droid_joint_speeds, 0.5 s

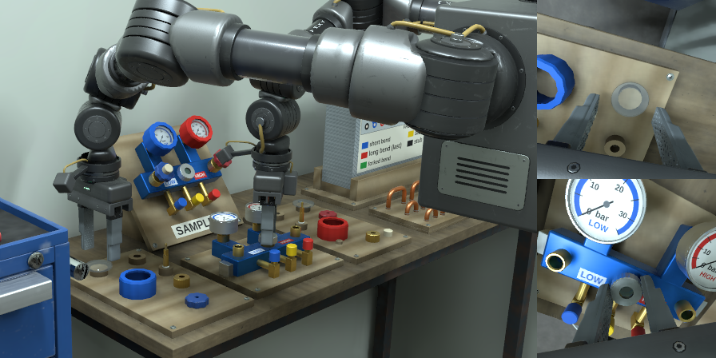R joints 97 -6 -115 90 -64 7 -22, 472 22 51, 0 0 -100, 48 -88 0, 31. L joints 96 16 -126 61 -62 21 41, 648 252 49, 0 0 -100, 99 -13 0, 58. Torso joints 677. Base. Camera -340 1237 595, 53 -79 -29, -82 -57 4

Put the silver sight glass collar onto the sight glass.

[-0.11, 0.03, 0.14, -0.04, -0.16, -0.10, 1.86, 0.80, -0.01, 0.00, 0.00, -0.01, 0.01, 0.00, 0.00, 0.48, 0.006, 0.000, 0.000, 0.000]
